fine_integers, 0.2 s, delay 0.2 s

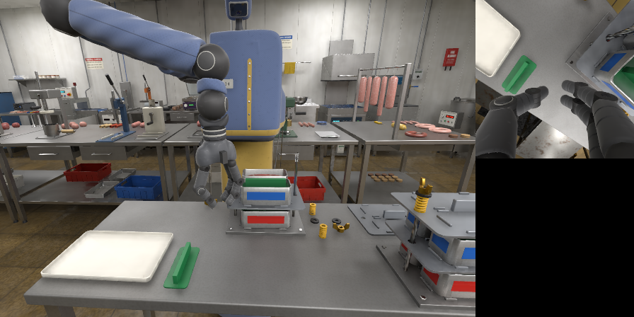R 666 18 165, -3 1 -100, -65 76 3, 22, tips 0 -23 176, 15 22 178, -15 22 178. Base. Camera 1257 168 485, -94 -15 -31, -15 99 -2
66552,1761,16462,10829,-29219,-368,2237,0,-2297,17632,1517,2186,17808,-1517,2192,17802,0,0,0

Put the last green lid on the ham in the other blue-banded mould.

70132,-1890,12508,6510,-30555,-347,2256,0,-2308,17630,1517,2122,17803,-1517,2147,17794,1,-1,-3
